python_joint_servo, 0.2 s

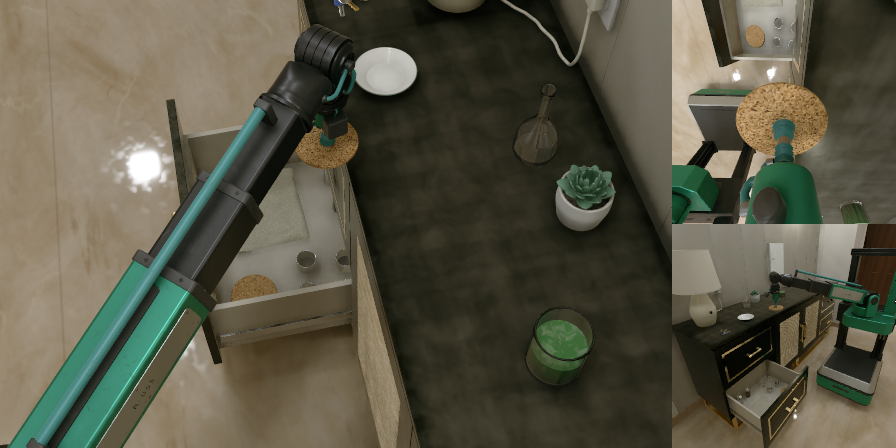R joints 44 104 111 112 0 -104 -59, 542 -471 836, 0 1 -100, 26 -97 -1, 0. Torso joints 357. Camera -344 -332 1989, 53 -9 -84, -20 -98 -2
arm.servo_j([0.766, 1.818, 0.111, 0.112, 0.007, -1.822, -1.024])
arm.gripper.move(0.000)
torso.move(0.357)

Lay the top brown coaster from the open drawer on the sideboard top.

arm.servo_j([0.839, 1.819, 0.118, 0.118, -0.001, -1.822, -0.945])
